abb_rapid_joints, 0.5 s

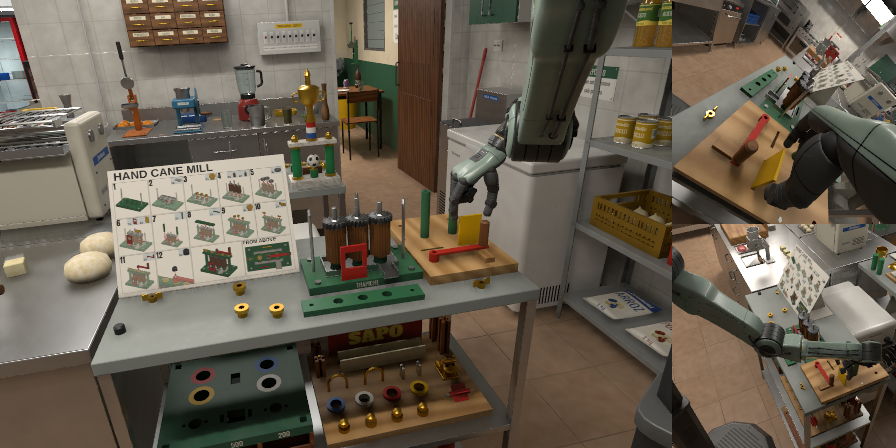R joints 59 42 50 35 -107 -115, 463 -438 87, 5 -2 -100, 49 87 1, 45, tips 19 12 148, 19 100 150, 8 52 89, -13 48 79. Torso joints 834. Camera -122 492 515, 71 -59 -39, -66 -75 -5
MoveAbsJ [59.1,41.6,49.9,34.8,-106.6,-115.2], vmax, fine, tool0;
g_MoveTo 45.2;
Set_thumb [19.4,11.8,148.4];
Set_index [19.3,99.9,149.8];
Set_middle [7.8,52.2,89.2];
Set_ring [-13.3,48.4,79.4];
Set_torso [833.8];

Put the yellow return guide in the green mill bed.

MoveAbsJ [59.2,41.7,48.1,34.5,-105.2,-116.4], vmax, fine, tool0;
g_MoveTo 41.0;
Set_thumb [19.4,16.3,148.4];
Set_index [19.3,96.4,149.8];
Set_middle [7.9,52.6,88.7];
Set_ring [-13.3,48.1,79.1];
